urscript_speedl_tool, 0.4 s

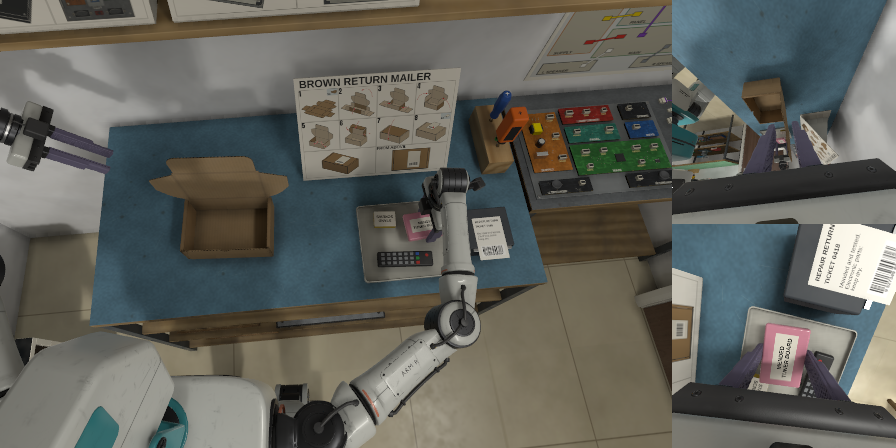R 254 1091 413, 0 100 1, 18 1 -98, 74. L -512 865 478, 71 71 0, -2 3 100, 30. Base. Camera 1141, 1 94 35, 100 -1 0

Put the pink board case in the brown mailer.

speedl(in_tool([-0.221, -0.024, -0.125, 0.00, 0.00, 0.09]), a=5) # right
rq_move(123) # right
speedl(in_tool([0.000, 0.000, 0.000, 0.00, 0.00, 0.00]), a=5) # left
rq_move(194) # left
set_base([0.000, 0.000, 0.000])
